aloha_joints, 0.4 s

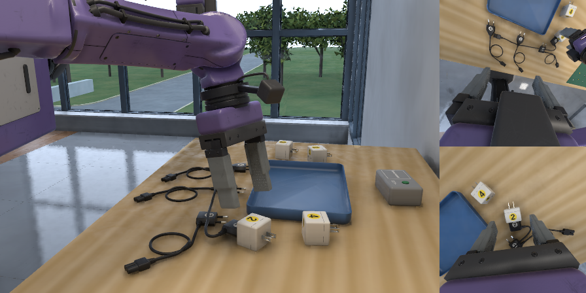R joints 109 37 71 91 60 98 57, 584 -186 79, 21 -15 -97, -56 -83 0, 70. L joints 141 28 60 94 -15 -92 81, 477 67 248, 5 -19 -98, 0 -98 19, 94. Torso joints 651. Camera 603 -741 302, -10 96 -27, 100 10 -2
[2.461, 0.494, 1.056, 1.645, -0.258, -1.613, 1.407, 1.00, 1.897, 0.637, 1.238, 1.589, 1.048, 1.708, 0.996, 0.74, 0.651]

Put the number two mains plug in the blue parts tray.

[2.462, 0.495, 1.056, 1.646, -0.259, -1.613, 1.407, 1.00, 1.806, 0.636, 1.221, 1.560, 1.020, 1.611, 1.030, 0.74, 0.651]
